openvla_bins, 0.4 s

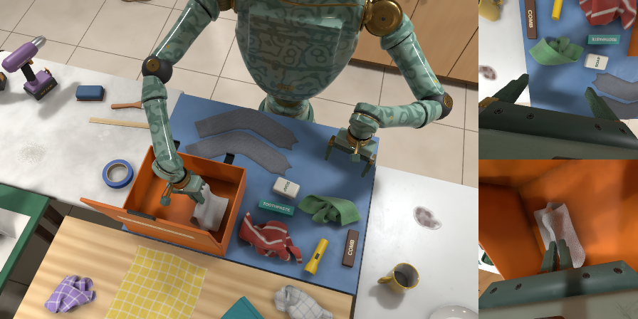R -132 134 1391, 38 57 73, -88 -3 47, 7. L 328 15 1297, -7 61 79, -87 -42 25, 110. Base. Camera 1368, -2 -48 -88

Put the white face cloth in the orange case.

119 131 140 119 142 124 14 128 128 128 128 128 128 255 128 128 128
